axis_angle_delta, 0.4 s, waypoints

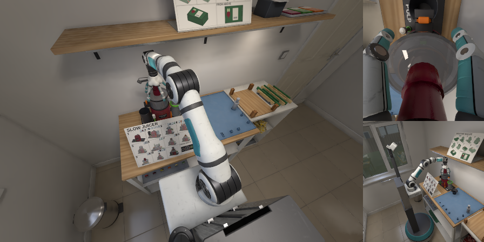R 739 86 282, -1 -1 -100, 58 -81 0, 158, tips 0 -89 147, 84 -30 147, 54 71 147, -51 72 147, -86 -27 146. Base. Head -20 52. Camera 14 162 856, 58 -21 -79, -34 -94 0

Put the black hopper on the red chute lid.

position: 0.0 -1.1 1.7; thumb: 0.0 -0.1 0.0; index: 0.1 0.2 0.0; middle: -0.1 0.1 0.0; ring: -0.2 0.0 0.0; little: 0.1 -0.1 0.0
base: 0.0 0.0 0.0
